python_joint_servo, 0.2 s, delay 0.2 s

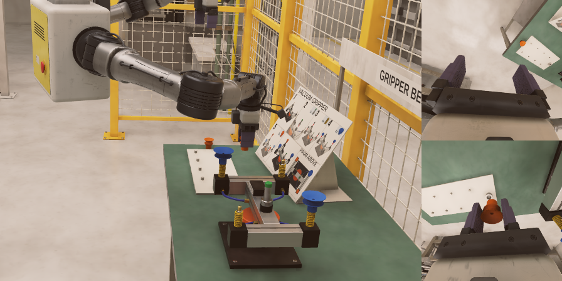R joints 76 73 -85 115 82 -83 62, 435 -389 174, 0 0 -100, -34 -94 -1, 36. L joints 96 35 -69 78 89 -115 43, 596 245 428, 0 0 -100, 0 -100 0, 94. Torso joints 368. Camera -401 -1733 740, 44 83 -34, 89 -45 6
right.servo_j([1.321, 1.278, -1.488, 2.010, 1.439, -1.454, 1.089])
right.gripper.move(0.036)
left.servo_j([1.673, 0.609, -1.196, 1.354, 1.562, -2.011, 0.758])
left.gripper.move(0.094)
torso.move(0.368)

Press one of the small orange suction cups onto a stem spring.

right.servo_j([1.342, 1.512, -1.429, 2.050, 1.520, -1.497, 0.891])
right.gripper.move(0.000)
